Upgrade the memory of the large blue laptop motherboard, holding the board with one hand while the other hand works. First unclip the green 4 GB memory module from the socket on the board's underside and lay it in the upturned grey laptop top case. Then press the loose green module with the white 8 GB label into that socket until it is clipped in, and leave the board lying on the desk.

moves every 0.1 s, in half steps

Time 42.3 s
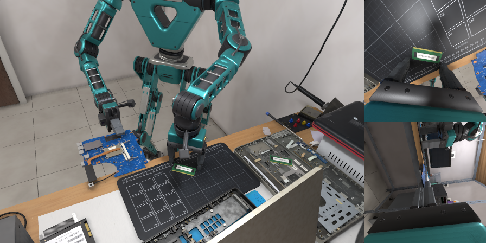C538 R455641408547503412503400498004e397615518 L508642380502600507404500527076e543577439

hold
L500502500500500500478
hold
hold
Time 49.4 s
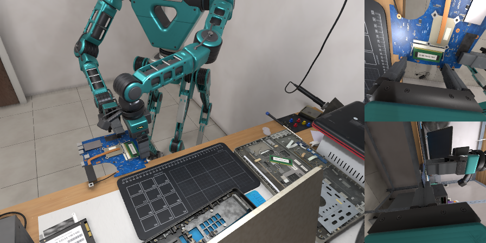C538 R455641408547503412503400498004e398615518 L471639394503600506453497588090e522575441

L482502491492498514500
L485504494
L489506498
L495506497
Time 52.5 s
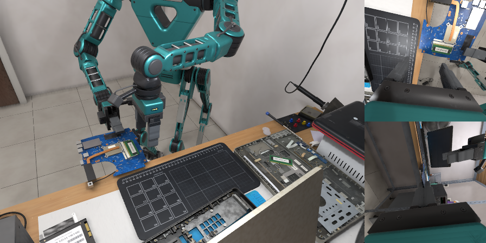C538 R455638407547505412504400497004e397615519 L481617383494600494452502588077e537567437

R512452478499500494500 L552440461492500503496
R515446469499500494500 L552440461492500503500
R518442464497500494500 L552440463492498503500
R520442464497500494500 L550442463492498503500
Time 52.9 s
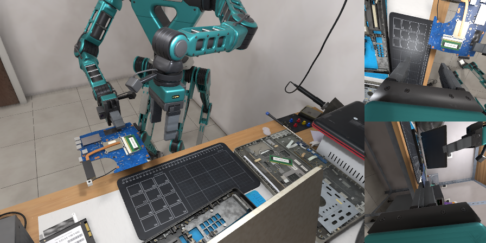C538 R458627401548503412500400496004e399614514 L492604374491599488452506587073e545560436

R516444465499500494500 L545448468492494503496
R518442462499498492500 L536456476492488503500
R518440462499500492500 L528468483492482503500
R518442464499500494500 L519480491494476503500
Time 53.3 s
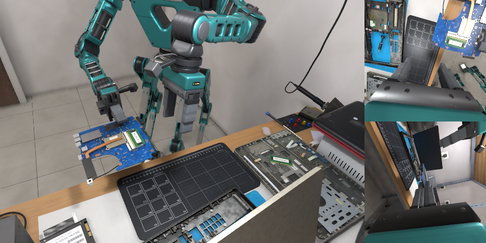C538 R462615392548502412494400495004e403611507 L501594369490598482444510582069e550556436

R517446467499500494500 L512488498496470503496
R515452469499500494500 L507494505497466505500
R512462478 L503500508497464505497
R507472485498500498500 L503500508496464503500
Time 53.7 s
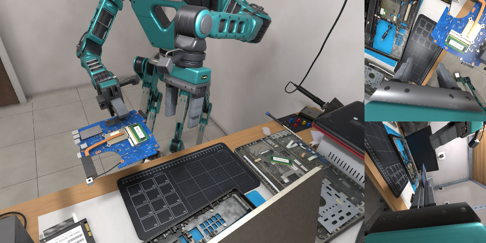C538 R466605386548501412491401494004e407608500 L503593369492597476425510565062e553556437

R503484493506500485500 L502500510496466503500
R502492498516500463500 L504500510497464505500
R502498500527500443500 L504502510497464505496
R500498500537500429500 L503500508497464505500
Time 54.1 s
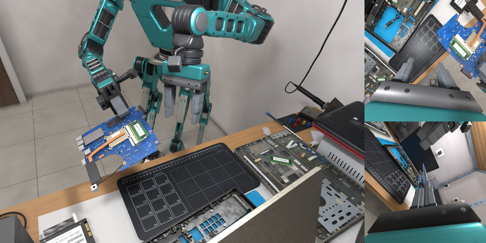C538 R466603384549500413466408481004e410609500 L503593371496596472410509542058e555557437

R500498502541500420500 L504500510497464505500
R500498502544500411500 L504498510497464505500
R500498502547500407500 L504500510497464505496
R500496500549502406500 L504500510496464503500
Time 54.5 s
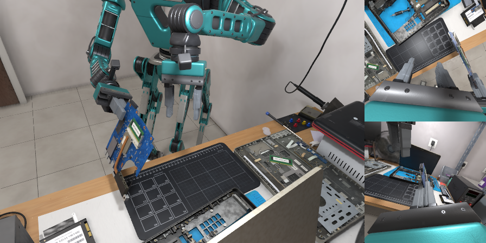C538 R466603385549501413420460455004e418614502 L504593373501595469401506516054e557558438

R502496500547502409500 L504500510496464503500
R502498502547500407500 L502500510497464505500
R500498502549500404500 L504500510497464505495
R500496500549502404500 L504500510497464505500
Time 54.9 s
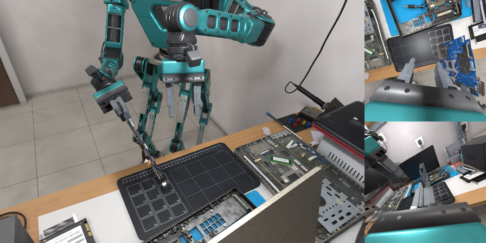C538 R466603385549500413420539455004e431617504 L505593375507594468401503488049e556559438

R500498500549502406500e541502503 L504500510497464505500
R500498500547500409500e516500501 L504500510499466504500
R498498500543500418500e506500501 L501498508498470502497
R500498500538500427500e504502501 L501498508498474502500
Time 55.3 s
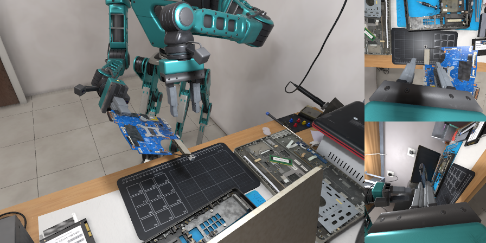C538 R466603385549500413466592481004e436618505 L505593377513594469407500463046e555559438

R502498500530500440500e502502502 L501498506498480502500
R500496500523500456500 L503500504498486502500
R500496500515500471500e500500500 L500500502498492500500
hold
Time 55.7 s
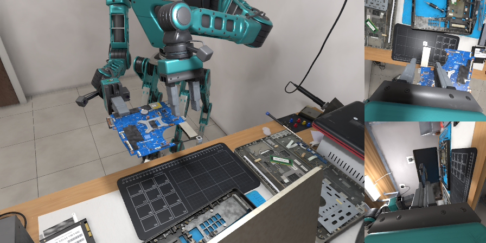C538 R466603384548500413500600500004e437618505 L506593378515594469412498452046e555560437

R500498500499500496500
R500498502
R500498502
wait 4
R500496502
hold
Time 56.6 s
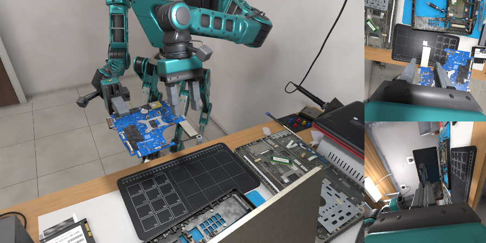C538 R466603385548500413500600500004e436618505 L506593378515594469412498452046e555560437

R500496500
hold
hold
L502508500
L502516498502500500497
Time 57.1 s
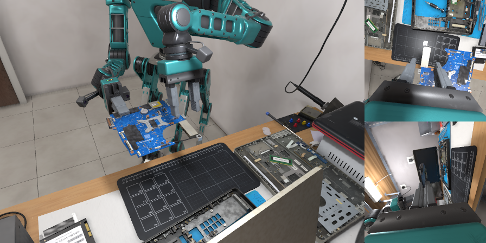C538 R466603385548500413500600500004e436618505 L506594378515594469412499452046e555560437

L501526496
L501534494502498498500
L503534493500498498496
L503528493500500500497
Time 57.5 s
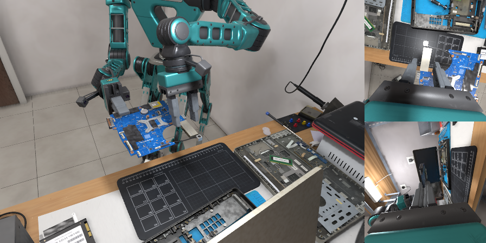C538 R466603385548500413500600500004e436618505 L506601376516594470412500452040e554563438

L505518493500500500500
L503512495
hold
hold
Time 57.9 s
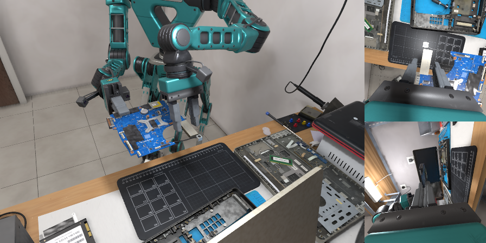C538 R466603385548500413500600500004e436618505 L507603375517594470412500452040e554564438

L500498500500500500460
hold
hold
hold
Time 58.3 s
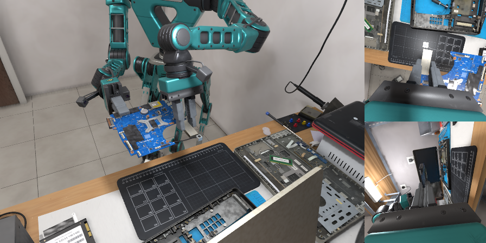C538 R466603385548500413500600500004e436618505 L507603375517594470413500452022e554564438

hold
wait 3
R500498502500500498516
hold
hold
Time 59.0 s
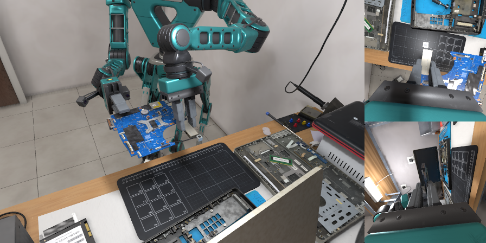C538 R466602385548500413501600500020e437618505 L507603375517594470413501452022e554564438

L498498500
R500500502
R497500507
R493500515500500500505
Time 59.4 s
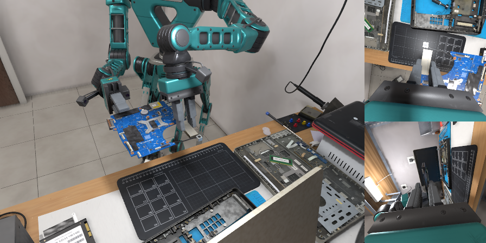C538 R466602386548499413501600500020e437618505 L507603375517594470413501452022e554564438

R488500522
R480500526500500500511 L504498499498498502500
R471498529 L512500498498496502500
R462494529498500500507 L522504498500492502500
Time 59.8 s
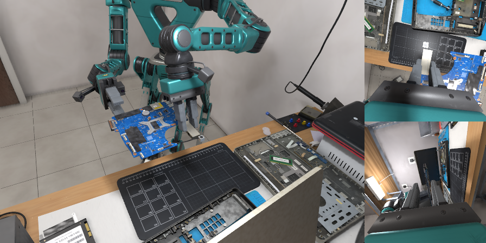C538 R460602392548499412501600500035e434621510 L509604375518594470414500450022e555564438

R455488524 L532508497501488504500
R450488519500500500505 L543512493499484504500
R451488512 L557516490499480504500
R463490508 L567520489499476504500
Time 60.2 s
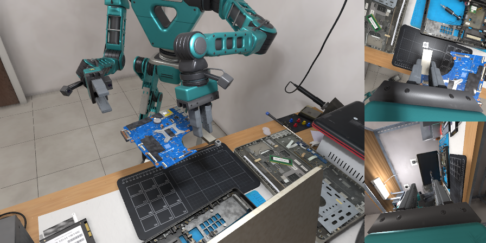C538 R450600395548499412501600500043e428623513 L520607373520594472421499438022e560565439

R475492506 L577522487499472504500
R485496505 L581522486499470504500
R494498501 L583524486499470504500
L583522486497470505500
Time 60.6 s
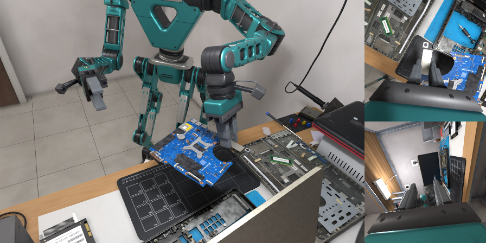C538 R447599396548499412501600500043e426623514 L538613370524594477437497422022e567567442

L583522486497470505500
L581522486497472505500
L579524488499472504500
L575526489499472504500
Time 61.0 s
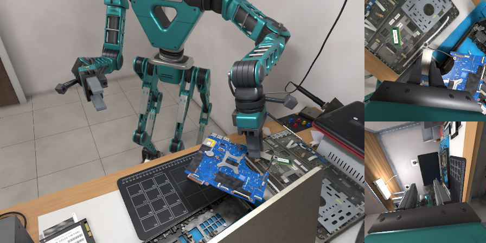C538 R447599396548499412501600500043e426623514 L556618368526595482457494410022e573569444

L567526489497476505500
L557528490496480503500
L543532493498484502500
L530534495498488502500
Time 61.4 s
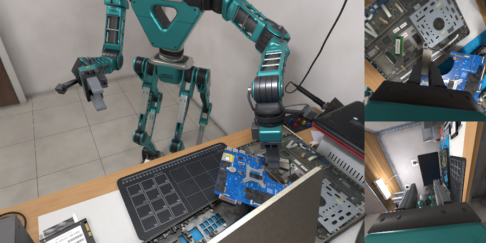C538 R447599396548499412501600500043e426623514 L567626366527595485471493405022e573570445

L520532497498492502500
L512528498
L504526499
L498520498
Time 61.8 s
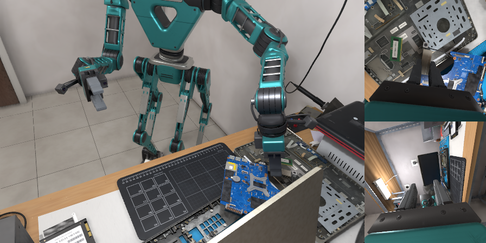C538 R447599396548499412501600500043e426623514 L570632366527595485473493404022e572573445

L498512498
L500506500
hold
hold
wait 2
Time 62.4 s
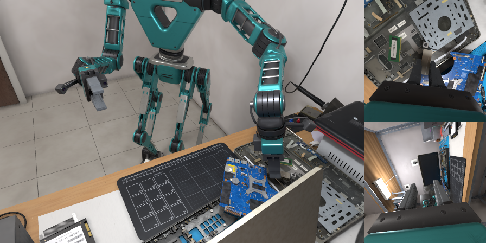C538 R447599396548499412501600500043e426623514 L570634366527595485473493404022e571574445

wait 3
R500502500 L498496500
hold
L500496498
hold
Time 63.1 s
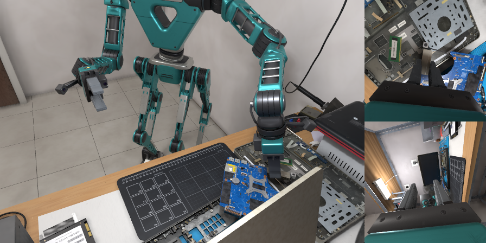C538 R447599396548499412501600500043e426623514 L570633366527595485473493404022e571574445

hold
L498502500
L498506500
L498512500
